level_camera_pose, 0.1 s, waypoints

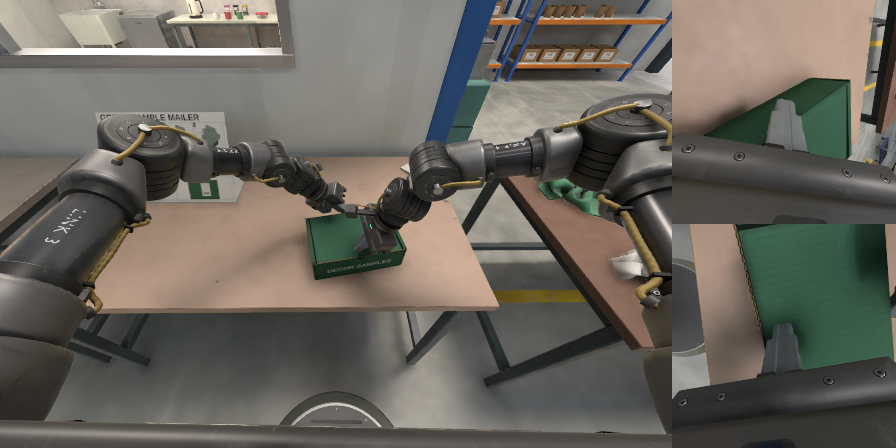R 60 512 380, -38 92 13, -19 -21 96, 0. L 30 529 531, 62 77 16, 77 -56 -32, 0. Base. Head 1 48. Camera 607, 0 74 67, 100 0 0
R515628345462592513481479596000 L508632383562577516577444468000 B500500500 E500500

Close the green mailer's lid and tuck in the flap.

R515629345463592514481478596000 E502500
